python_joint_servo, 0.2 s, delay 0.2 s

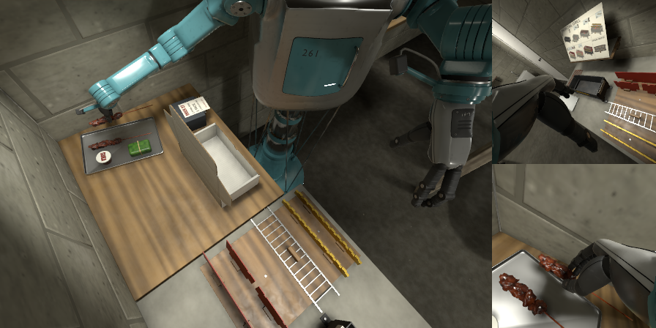R joints -24 36 48 72 8 -88 115, 37 -736 100, 9 -13 -99, -93 -36 -3, 19, tips 16 29 124, 21 64 125, 4 62 125. L joints 89 7 -55 85 45 -108 57, 536 25 518, 0 0 -100, -100 0 0, 96, tips 15 12 123, 21 -106 124, 4 -106 125. Torso joints 444. Base. Camera 716 -309 899, -48 10 -87, 9 99 6
right.servo_j([-0.425, 0.636, 0.840, 1.258, 0.144, -1.535, 2.016])
right.gripper.move(0.019)
right.move_thumb(0.016, 0.029, 0.124)
right.move_index(0.021, 0.064, 0.125)
right.move_middle(0.004, 0.062, 0.125)
left.servo_j([1.546, 0.129, -0.953, 1.478, 0.777, -1.884, 0.989])
left.gripper.move(0.096)
left.move_thumb(0.015, 0.012, 0.123)
left.move_index(0.021, -0.106, 0.124)
left.move_middle(0.004, -0.106, 0.125)
torso.move(0.444)
base.move(0.000, 0.000, 0.000)

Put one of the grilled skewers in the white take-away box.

right.servo_j([-0.706, 0.404, 0.919, 1.776, 0.227, -1.684, 1.948])
right.gripper.move(0.004)
right.move_thumb(0.017, 0.042, 0.121)
right.move_index(0.020, 0.057, 0.123)
right.move_middle(0.004, 0.056, 0.124)
left.servo_j([1.547, 0.129, -0.953, 1.479, 0.777, -1.885, 0.989])
